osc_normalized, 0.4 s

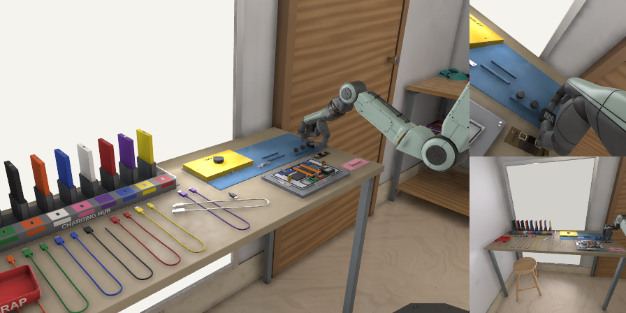R 458 -437 820, 2 -2 -100, 64 -76 3, 12, tips 22 34 129, 23 77 131, 8 52 78, -13 50 70. Base. Camera 767 991 1388, -2 -92 -39, -100 1 1

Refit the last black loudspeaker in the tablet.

[0.098, 0.415, 0.118, 0.000, 0.000, 0.000, 1.00, 0.000, 0.000, 0.000, 0.000, 0.000, 0.000, 0.000, 0.007, 0.000, 0.000, 0.005, -0.010, 0.000, 0.000, 0.000]
